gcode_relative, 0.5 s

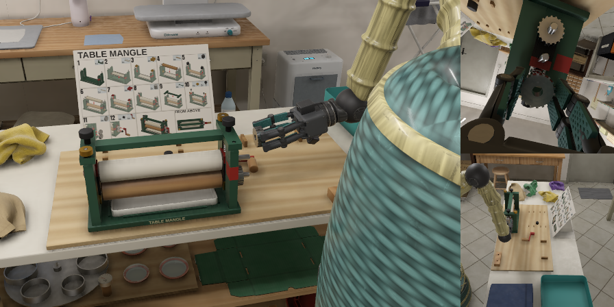R 532 -450 188, 66 71 -25, -73 68 0, 47. Base. Camera 64 462 706, 46 -74 -49, -84 -54 2

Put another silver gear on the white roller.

G91 G1 X-8.6 Y-11.7 Z-47.8 A0.9 B-0.9 C0.0 S37.6
